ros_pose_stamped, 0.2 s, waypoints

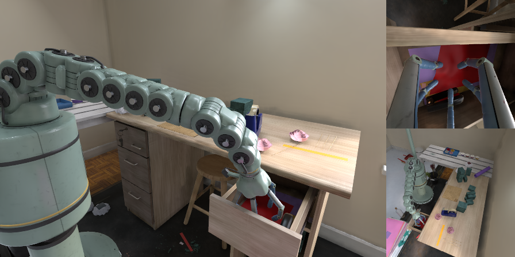R 418 -618 29, 37 -12 -92, 52 -80 32, 67, tips 0 -42 191, 36 -12 191, 23 31 191, -23 31 191, -39 -13 191. Camera -151 -786 523, 74 58 -34, 62 -78 0
pose: {position: {x: 0.4185, y: -0.6178, z: 0.0293}, orientation: {x: 0.933, y: 0.297, z: 0.162, w: 0.118}}
gripper: {position: 0.0672}
thumb: {thumb_x: 0.0000, thumb_y: -0.0423, thumb_z: 0.1911}
index: {index_x: 0.0360, index_y: -0.0117, index_z: 0.1912}
middle: {middle_x: 0.0226, middle_y: 0.0311, middle_z: 0.1912}
ring: {ring_x: -0.0227, ring_y: 0.0313, ring_z: 0.1912}
little: {little_x: -0.0390, little_y: -0.0127, little_z: 0.1915}

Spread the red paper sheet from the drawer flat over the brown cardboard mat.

pose: {position: {x: 0.4192, y: -0.6179, z: 0.0309}, orientation: {x: 0.933, y: 0.300, z: 0.160, w: 0.119}}
gripper: {position: 0.0726}
thumb: {thumb_x: 0.0000, thumb_y: -0.0426, thumb_z: 0.1912}
index: {index_x: 0.0412, index_y: -0.0133, index_z: 0.1912}
middle: {middle_x: 0.0251, middle_y: 0.0337, middle_z: 0.1912}
ring: {ring_x: -0.0252, ring_y: 0.0339, ring_z: 0.1912}
little: {little_x: -0.0409, little_y: -0.0135, little_z: 0.1915}
